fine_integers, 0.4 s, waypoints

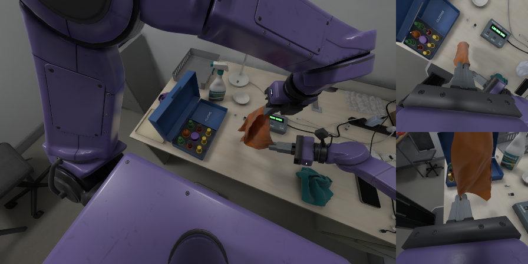R 411 -158 208, -1 88 -48, 100 1 0, 2. L 435 -68 359, 24 11 -97, 40 -92 0, 2. Base. Head 25 62. Camera 108 27 696, 43 20 -88, 42 -91 0
41067,-15812,20780,-15619,-15759,-9197,227,43526,-6813,35939,-29967,-6234,-3919,192,0,0,0,4347,10822

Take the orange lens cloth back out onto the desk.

41276,-16875,22352,-16466,-16580,-8365,552,43363,-5402,35339,-30997,-1342,-3995,31,0,-2,0,4344,10821
